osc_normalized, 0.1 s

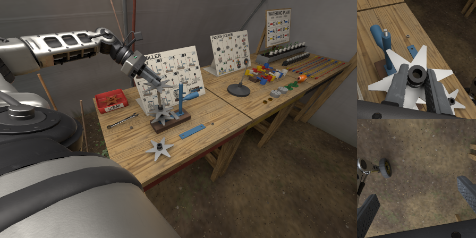R 160 -553 1091, 0 0 -100, 0 -100 0, 110. L 404 448 1049, 46 -61 -64, -80 -60 0, 24. Base. Head 43 43. Camera 101 56 1299, 54 50 -68, 68 -74 0

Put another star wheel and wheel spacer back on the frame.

[0.000, 0.000, 0.000, 0.000, 0.000, 0.000, -1.00, 0.000, 0.000, -0.020, 0.000, 0.000, 0.000, 0.99, 0.000, 0.000, 0.000, 0.000, 0.000]
